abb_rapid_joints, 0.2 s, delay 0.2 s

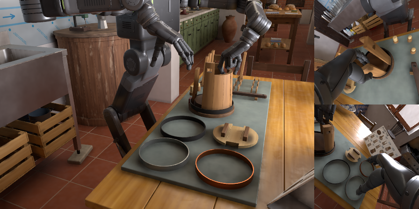R joints 82 89 -79 127 -94 56 -170, 370 -317 1092, 0 1 -100, 87 49 0, 96, tips 15 -12 123, 21 106 124, 4 106 125, -13 107 122, -28 104 102. L joints 84 31 -99 90 120 -70 -84, 390 65 975, 4 2 -100, 68 73 4, 30, tips 15 -25 124, 24 -69 125, 6 -69 125, -10 -40 63, -22 -40 58. Torso joints 390. Base. Camera 876 -950 1315, -61 68 -41, 75 66 -2
T_ROB_R: MoveAbsJ [82.4,89.1,-78.9,127.0,-94.0,56.3,-169.6], vmax, fine, tool0;
T_ROB_R: g_MoveTo 96.0;
T_ROB_R: Set_thumb [15.0,-12.0,123.1];
T_ROB_R: Set_index [21.1,105.7,124.2];
T_ROB_R: Set_middle [4.0,106.3,125.3];
T_ROB_R: Set_ring [-12.5,106.7,121.6];
T_ROB_R: Set_little [-28.1,104.4,102.2];
T_ROB_L: MoveAbsJ [84.3,30.9,-99.2,90.1,120.0,-69.8,-83.5], vmax, fine, tool0;
T_ROB_L: g_MoveTo 29.6;
T_ROB_L: Set_thumb [15.2,-24.8,123.8];
T_ROB_L: Set_index [23.9,-69.3,125.1];
T_ROB_L: Set_middle [6.2,-69.5,125.2];
T_ROB_L: Set_ring [-10.0,-39.5,63.5];
T_ROB_L: Set_little [-21.6,-39.7,57.6];
Set_torso [390.3];
Set_base [0.0,0.0,0.0];

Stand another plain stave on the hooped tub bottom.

T_ROB_R: MoveAbsJ [82.4,89.2,-78.9,127.0,-94.0,56.2,-169.6], vmax, fine, tool0;
T_ROB_L: MoveAbsJ [85.7,31.2,-98.7,90.9,120.8,-70.6,-82.4], vmax, fine, tool0;
T_ROB_L: g_MoveTo 29.8;
T_ROB_L: Set_thumb [15.3,-24.5,123.9];
T_ROB_L: Set_index [23.9,-69.3,125.0];
T_ROB_L: Set_middle [6.0,-69.4,125.1];
T_ROB_L: Set_ring [-10.4,-40.1,65.3];
T_ROB_L: Set_little [-21.0,-39.4,59.1];
Set_base [0.1,0.1,0.0];
